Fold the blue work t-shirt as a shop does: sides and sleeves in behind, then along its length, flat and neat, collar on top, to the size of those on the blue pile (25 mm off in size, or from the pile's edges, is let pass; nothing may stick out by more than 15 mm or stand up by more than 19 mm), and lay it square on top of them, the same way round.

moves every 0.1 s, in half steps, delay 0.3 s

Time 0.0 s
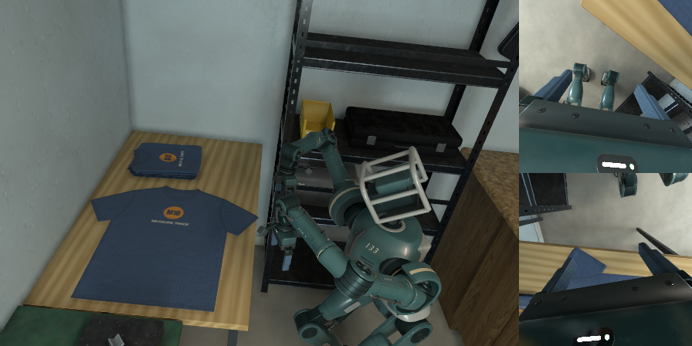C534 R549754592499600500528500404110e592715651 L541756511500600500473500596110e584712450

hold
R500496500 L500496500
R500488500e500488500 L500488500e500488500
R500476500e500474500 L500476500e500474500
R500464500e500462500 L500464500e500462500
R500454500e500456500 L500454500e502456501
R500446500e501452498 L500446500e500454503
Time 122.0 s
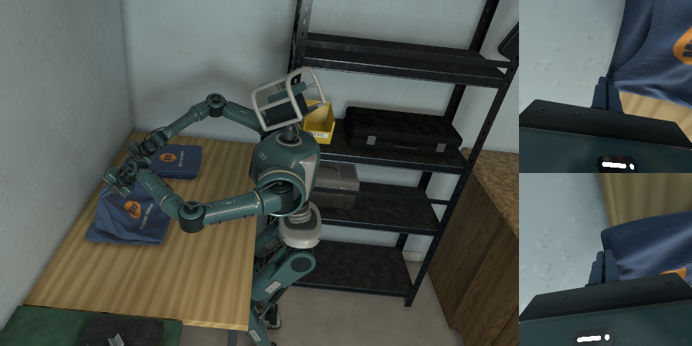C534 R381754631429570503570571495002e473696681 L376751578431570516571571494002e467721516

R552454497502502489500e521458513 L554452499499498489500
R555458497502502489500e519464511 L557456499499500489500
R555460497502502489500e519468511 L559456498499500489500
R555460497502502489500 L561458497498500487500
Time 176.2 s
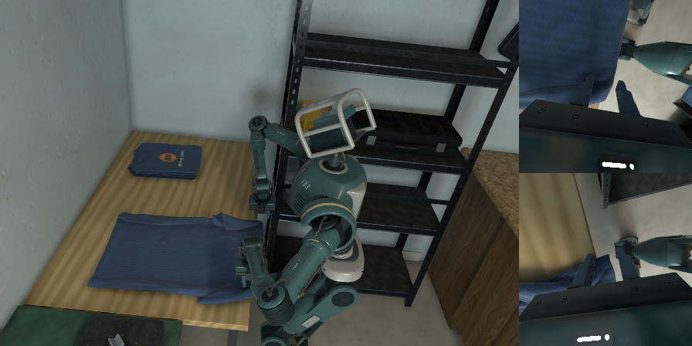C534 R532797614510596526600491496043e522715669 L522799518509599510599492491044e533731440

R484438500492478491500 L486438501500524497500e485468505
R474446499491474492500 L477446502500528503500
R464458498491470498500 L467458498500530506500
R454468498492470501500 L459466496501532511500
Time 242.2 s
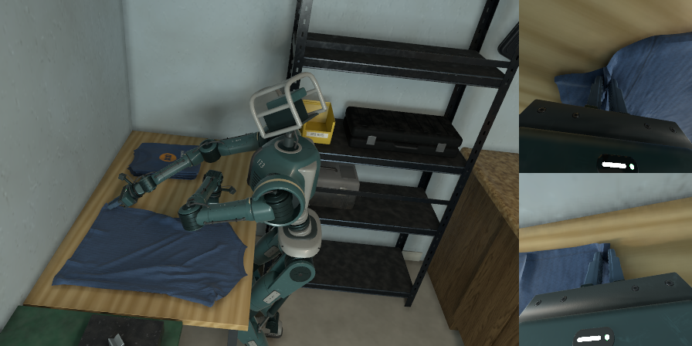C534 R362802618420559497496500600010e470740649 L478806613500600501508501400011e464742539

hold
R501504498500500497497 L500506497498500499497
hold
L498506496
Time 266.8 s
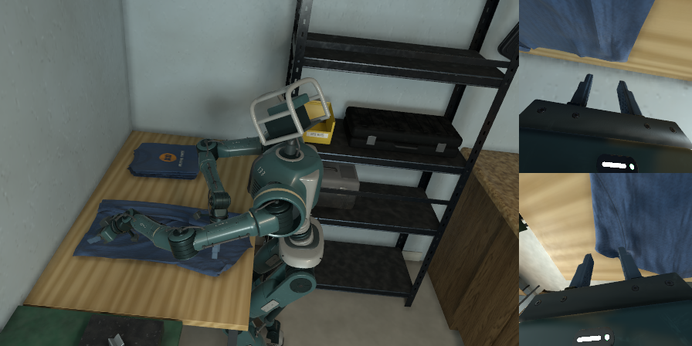C534 R486786539497596472508528596045e469727627 L369788554423561518478500403044e463731495

R497516482504510493500 L488516487
R497520479505512491500 L486522485500496503500
R497524479503514490500 L485526484500496503500
R497530482503516490500 L486532485500496503500
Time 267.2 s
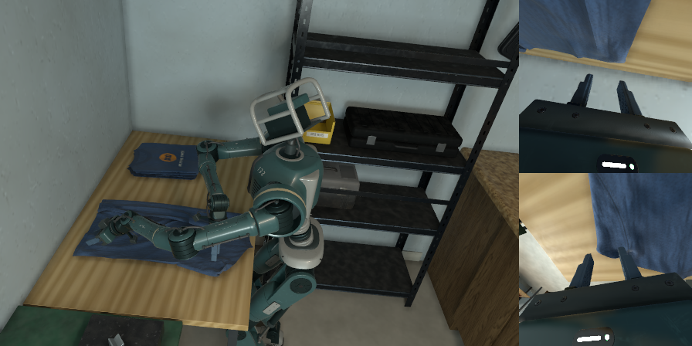C534 R486788536500597474514525596045e469729624 L367790552423561517478500402044e463732495

R495534485505516491500 L486532488500496500500
R498536487507512492500 L489534491500496500500
R498536493505510494500 L491532492500496500500
R498532496 L495530496
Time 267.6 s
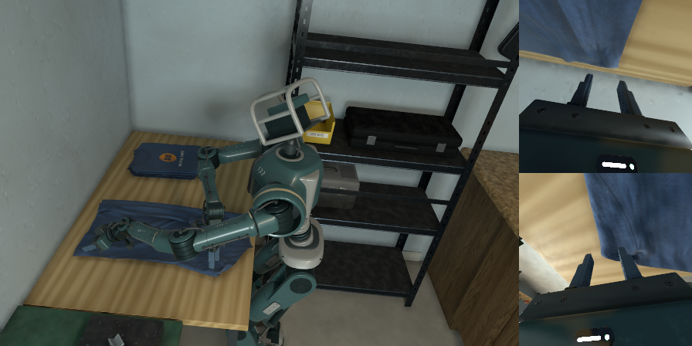C534 R485794532504597477527521594045e471733619 L365796549422560515481500402044e463736498

R498526499 L498526499
R500520500 L499518502
R500514500500502500500 L500512500
R500506500
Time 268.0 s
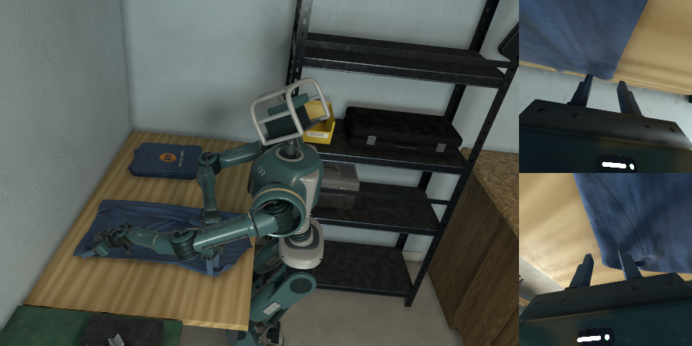C534 R484801531506598479531518593045e472737616 L363803548421560514483500401044e464740502

hold
hold
hold
hold
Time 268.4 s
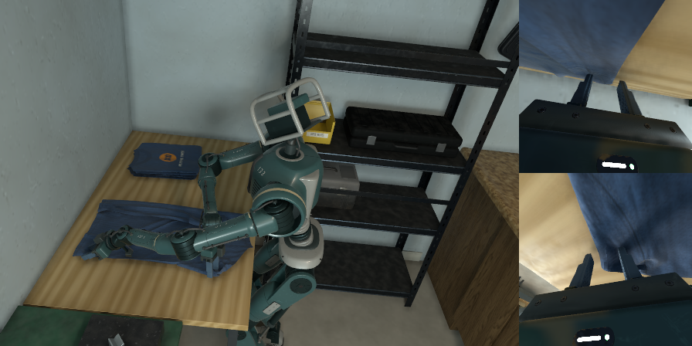C534 R484803531506598480532517593044e472737616 L363804549421560514483500401044e464741503

hold
R501504498 L500504500
R500504500500500500496 L500504500500500500495
R502504504 L500504506
R502504507497500500492 L501504508500500500490
R503504508 L502504510
R502506510500500500494 L502502507500500500493
R502506510 L502504510
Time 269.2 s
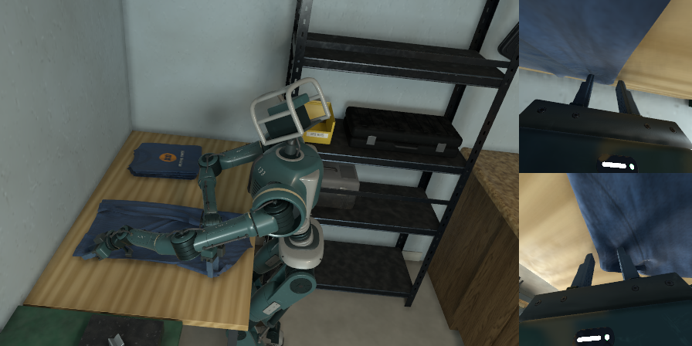C534 R485803532506598480532517593036e472738617 L363804549421560514483500401035e464741504

R503504508500498500494 L502504507500500500495
R503506508 L502502507
R502506507500500500494 L500502506498500499494
R501506508 L501504508
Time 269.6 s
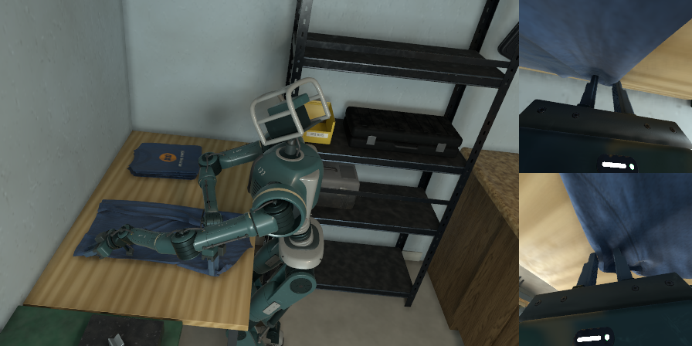C534 R485803533506598479532518593024e472738619 L364804551421560514483500401022e464742504

R501504508500500500495 L500504506500500500495
R502506510 L502504507500500500500
R502506507 L500504506
hold
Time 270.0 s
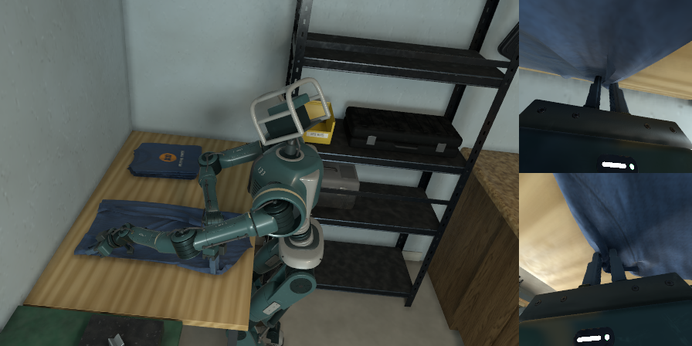C534 R486803534506598479532518593012e472738620 L364804552421560514483500401011e464742505

L502504504
R502506504500500500497 L502504504501500498497
hold
R500504503
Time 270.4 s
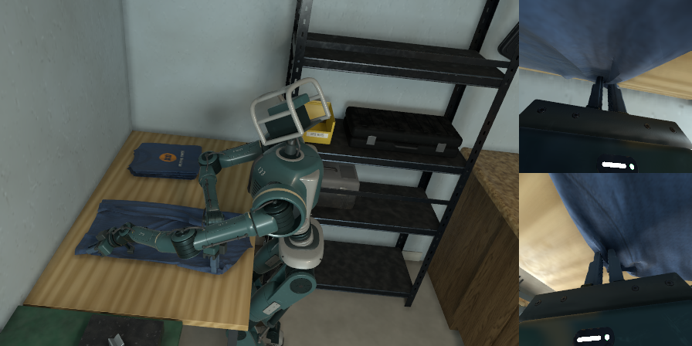C534 R486803535506598479532518593011e472738620 L364804553421560513483500401010e464742506

R500504503501500498500
R500504503501500498495 L502504501498500499495
hold
hold
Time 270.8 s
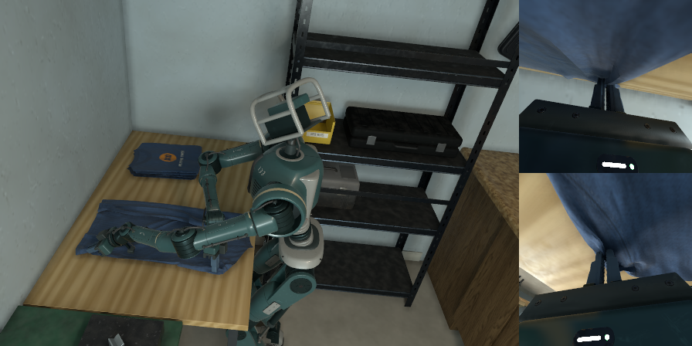C534 R486803536506598479532519593006e472738621 L364804553421560513483500401005e464742506

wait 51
R500502500 L500500500
R500498500499498502500 L500498500
R500494500496498502500 L497494500
R500490500495498503500 L496490499
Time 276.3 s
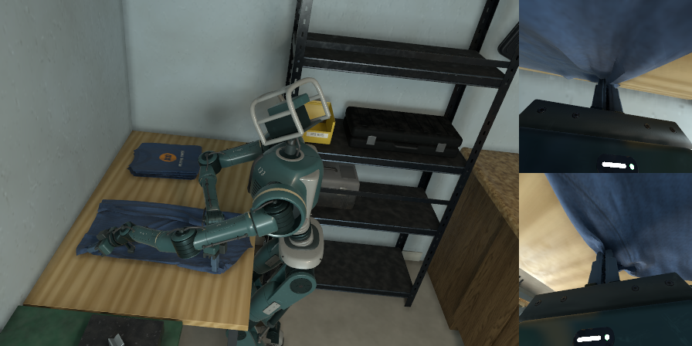C534 R486803536506598479532518593003e472738621 L364804553421560513483500401002e464742506

R501488498492496506500 L494488498
R502488494488494508500 L493492496
R505492494487492510500 L490494494502500501500
R505496494487492510500 L488496492
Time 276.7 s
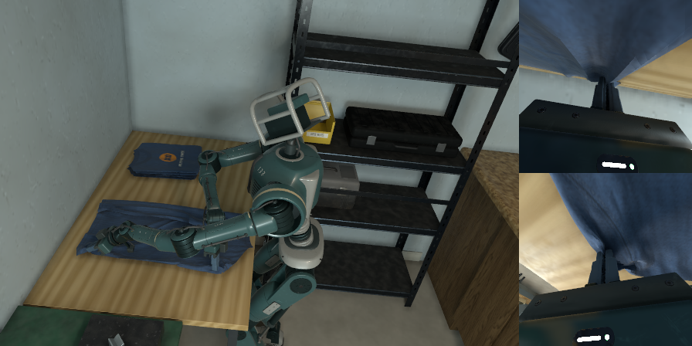C534 R486801535503597474529524593003e471737623 L363802553421560513483500401002e463741506

R504498493487494510500 L487496491500500503500
R505498491487494510500 L485498493
R505500491487494510500 L487500491500500503500
R505500491487494510500 L485498490
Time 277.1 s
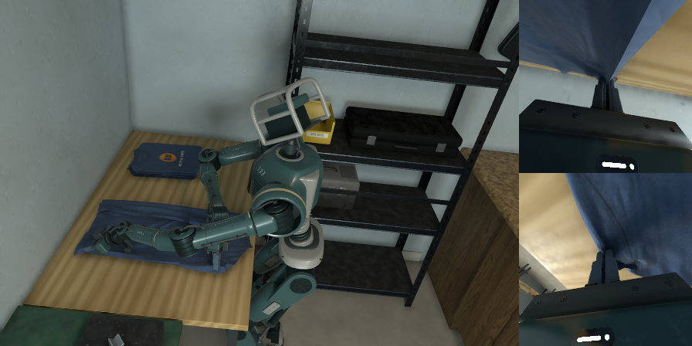C534 R487800534498594465522534591003e471738625 L361802551421559513483500401002e463740507

R505500494488494508500 L485500490500500503500
R505500494489494507500 L487500491
R504500495492496503500 L490500494
R504500495495498503500 L493500496500500503500
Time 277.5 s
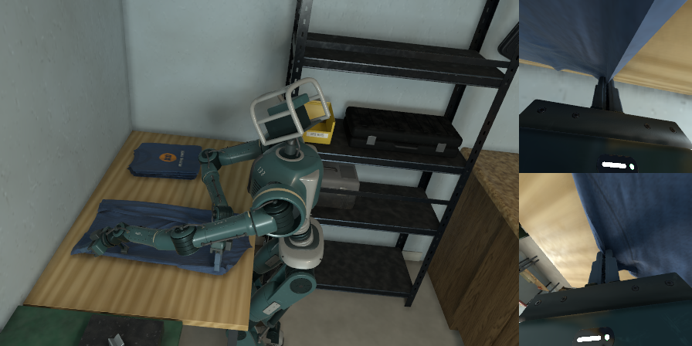C534 R488800533494590457516543589003e472739628 L358801550420558514483500401002e463740509

hold
R501500498
hold
L498500499
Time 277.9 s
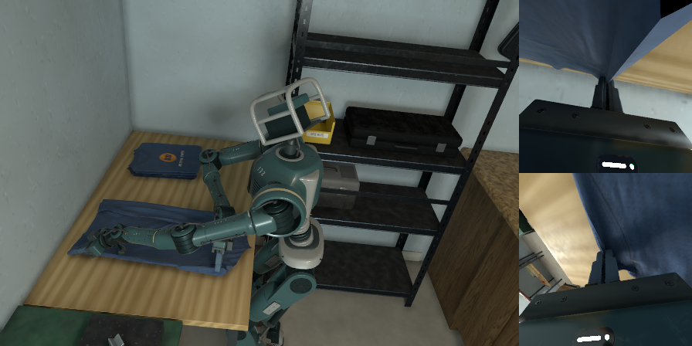C534 R489800532493588454514547587003e472740629 L357802549419557514483500401002e463741510

hold
R502498501 L498498499
R502494501498498499500e497492503 L500494500
R502490504497498500500e496488507 L500490503
R502484507496498502500 L502486507
R504482511494498500500 L502484510
R503480515494496500500 L502482513
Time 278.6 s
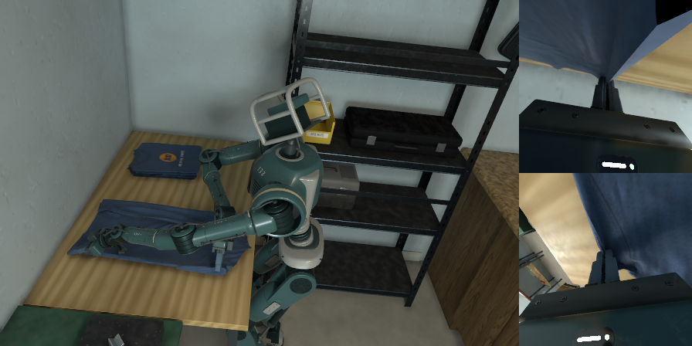C534 R489799532493588453513547587003e471739629 L357801549419557514483500401002e463740509

R503480521494496500500 L503482518500502500500
R505482525494496500500 L505482522499504502500
R504488530496498499500 L505486522500504503500
R502492531497498500500 L503492524500504503500
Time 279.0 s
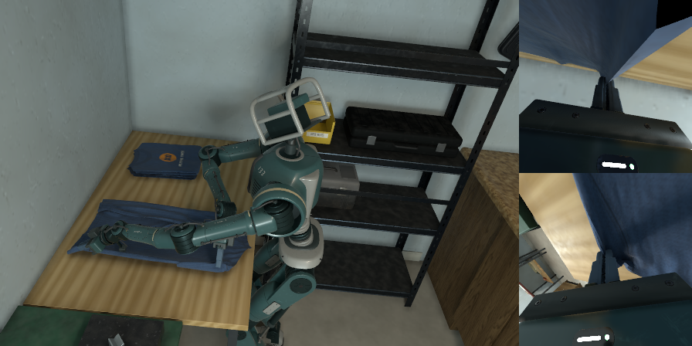C534 R489795535493586450511550586003e471737634 L357797551419557514483500401002e462738508

R504496532 L503496527500506503500
R505500534 L504500530500506503500
R504504532501500498500 L504504530502504501500
R504504532 L504504530502504501500
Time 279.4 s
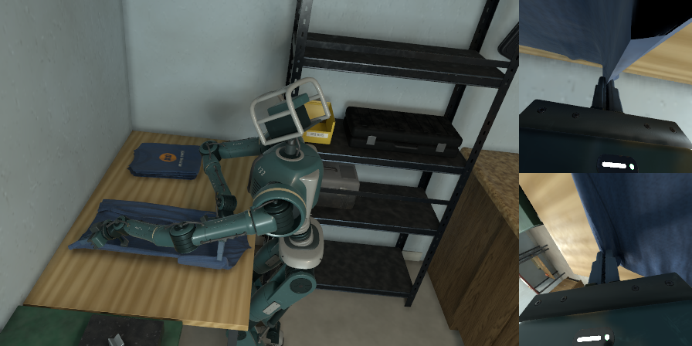C534 R490793542494585448509553584003e471736642 L358795557419556517480499402002e462738509

R504504532 L504504530502506501500
R504506532503500500500 L504504530499506502500
R503508534 L501506530499504502500
R505506534 L502506531500504503500
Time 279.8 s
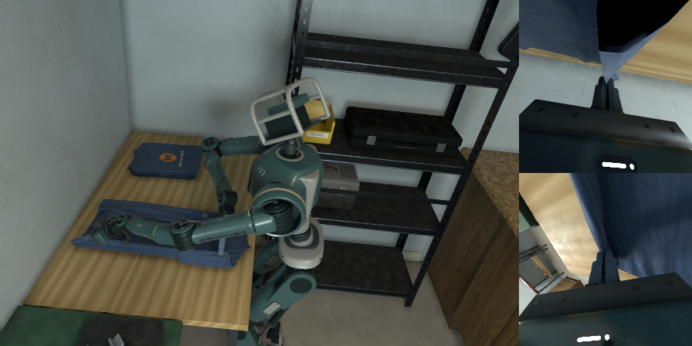C534 R490793549494585448510552585003e473735649 L359795563419555520476500403002e462739512

R505506534501500498500 L504506530502506501500
R504508532503498500500 L505504531502506501500
R504508532503498500500 L502506531499506502500
R504508532503500500500 L502506531499506502500
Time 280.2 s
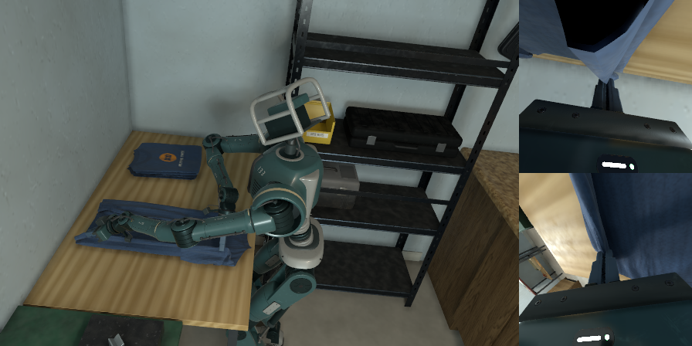C534 R491795555494586449510551585003e474735655 L360796568419554522473500404002e462740517

R504506532504500498500 L504506532
R504506532 L505506531502504501500
R505506534503500500500 L504506530502506501500
R504506535503500500500 L504504530502506501500
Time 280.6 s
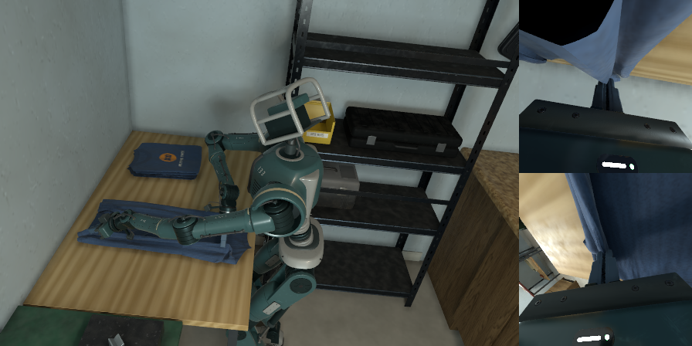C534 R492796563494587452510549587003e476734661 L361798576419553526469500405002e463741522

R503506534504500498500 L502504531500506503500
R502506531504500498500 L504504530499506502500
R504506530504500498500 L502502525500506500500
R505504525503500500500 L502500523502504501500
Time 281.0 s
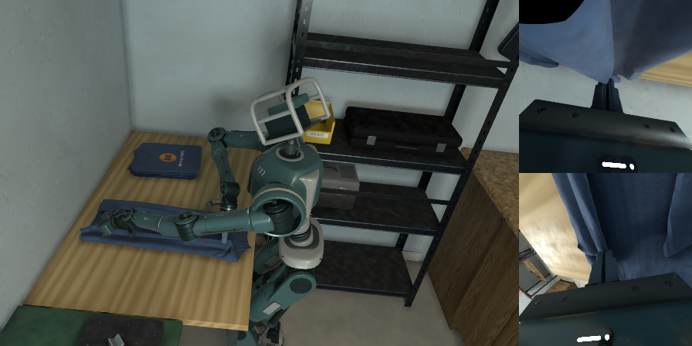C534 R492797569494588453510547588003e479732667 L361798581420552529466500406002e464742528

R504502520503500500500 L502500520500504503500
R501502514503498500500 L501502514
R501502508 L499502507500502500500
L500502503
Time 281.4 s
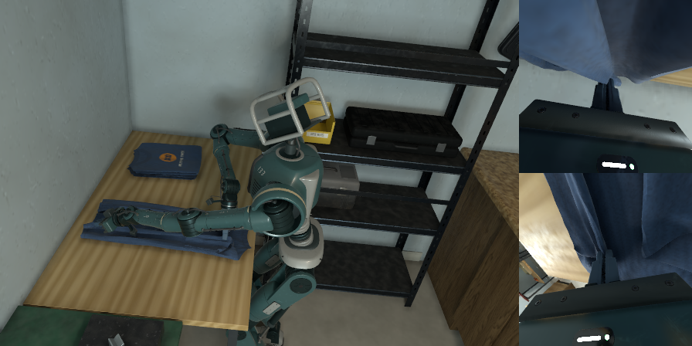C534 R493798575495589455511545589003e481731671 L362799587421551532462500407002e465742533

R502500501
hold
hold
hold
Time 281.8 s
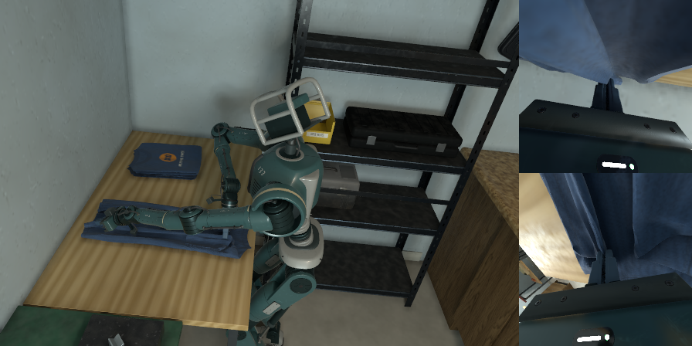C534 R493799577495590456510544589003e481730672 L362799588421551533461500408002e465742535

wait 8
R500504503 L500504500
R502508507 L500506503
R502510510 L502508504
R502508510 L502508501
R501508508 L501508498
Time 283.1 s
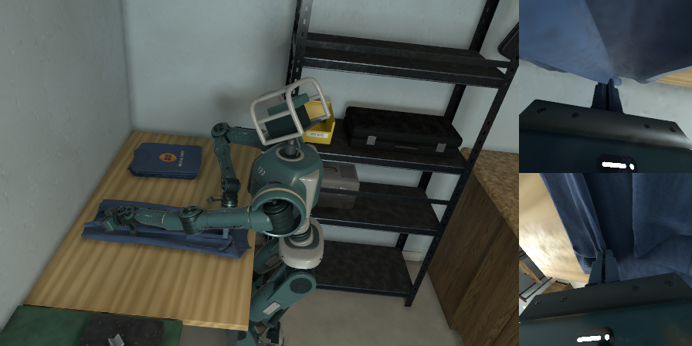C534 R493800577495590456510544589003e482731673 L362800588421551533461500408002e466743536

R500506506 L503504500
hold
R502502501 L500500500
hold
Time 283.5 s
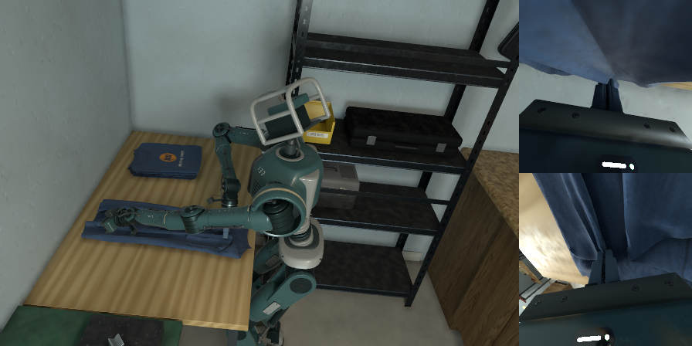C534 R493801579495590456510544589003e483731674 L362801589421551533462500408002e466744537

hold
hold
R500498500501500498510 L502500504500500500510
R500496500500500500517 L503498508500500500516
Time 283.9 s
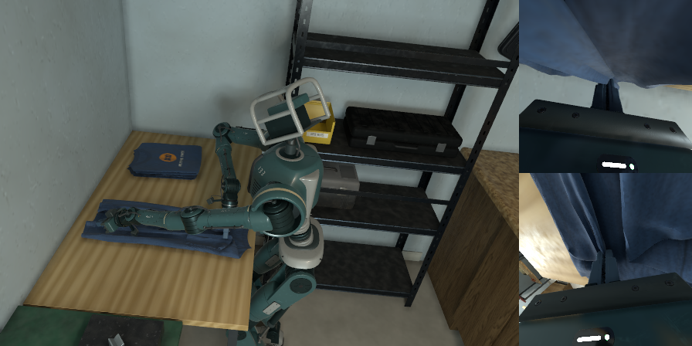C534 R493801579495590456510544589003e483731674 L362801589421551533462500408002e466744537

R500494500 L505498512
R500494500500500500514 L504498511500500500511
L505498510
R500496500500500500504 L503500508500500500504
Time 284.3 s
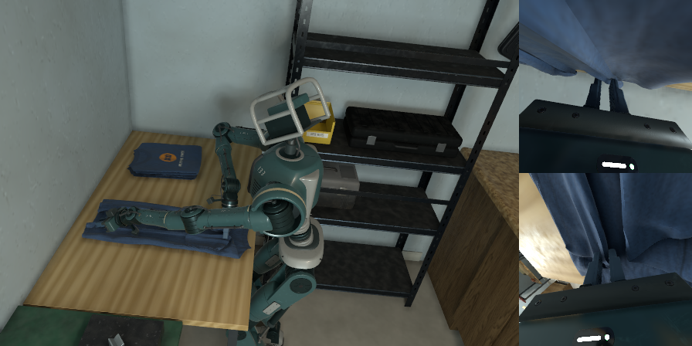C534 R493801579495590456510544589020e483731675 L363801590421551533462500408018e467743537

L502498504
L502500507
hold
hold
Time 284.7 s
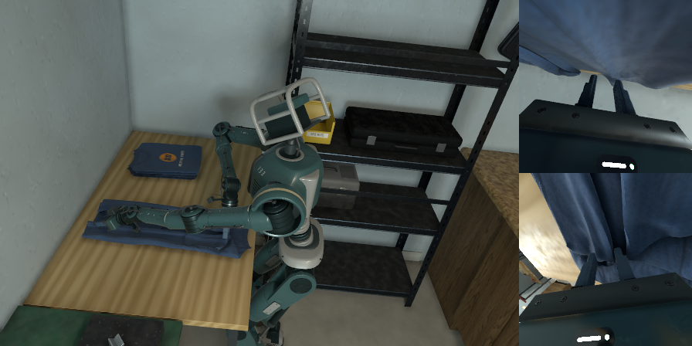C534 R493800579495590456510544589031e483730675 L364801592421551533461500408030e467743538

L501500498
hold
hold
hold
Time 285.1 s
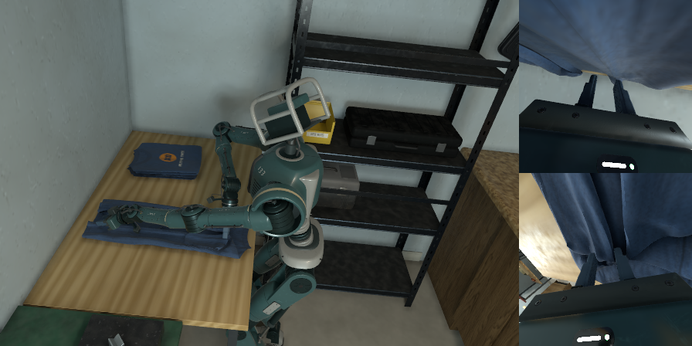C534 R493800579495590456510544589031e483730675 L364801592421551533461500408030e467743538

R499486504 L502492501
R499472510503500500503 L506482502500500500503
R497456519503498500500 L510470501500498497503
R495446527504498501506 L513462500
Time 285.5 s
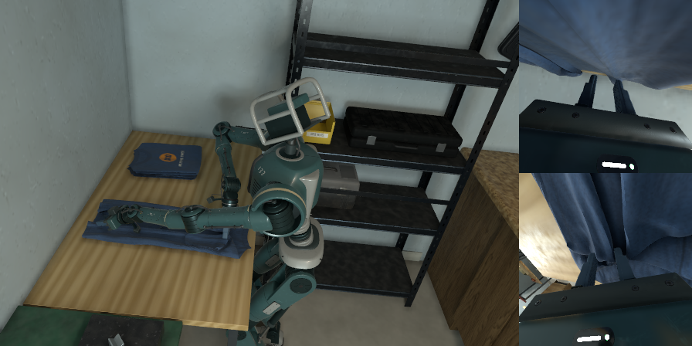C534 R493799579495590456510544589031e483730675 L364800592421551533461500408030e466743537

R482444543509498502500 L513456498498496499500
R466448555514496502500 L512458495498496499500
R442458561518496507500 L508462488500496497500
R422470560522496514503 L506472481500496497503
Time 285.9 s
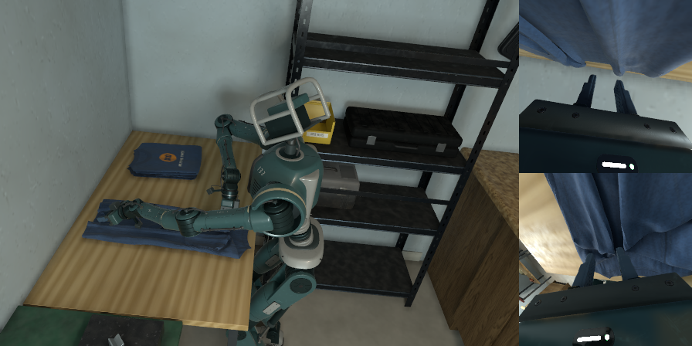C534 R490787587495592461509539592038e485719680 L367792592421553531464500407033e463739527

R409480557524498518500 L503480479498496499500
R400486552523498520500 L501484477500496500500
R397492543520498523500 L500488476501496498500
R393496535519498524500e489480485 L499494473500496497503
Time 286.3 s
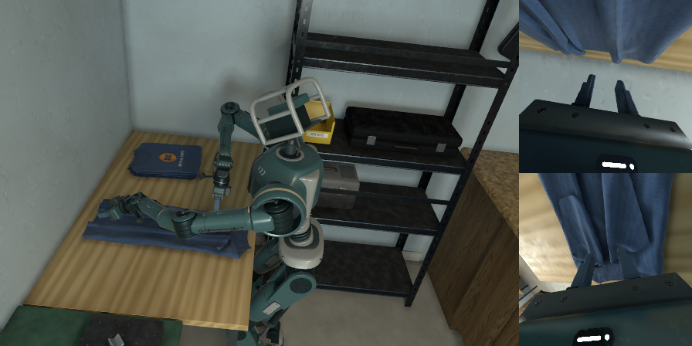C534 R474781599486596475503525597041e489708684 L368786588421554528466500406036e461735521

R393498527518500526500 L498498472498496499500
R391500523516500527503 L496500470498496499500e497490482
R391502520515500529500 L496500470500496500500
R389500518512500529500 L496500470500496500500
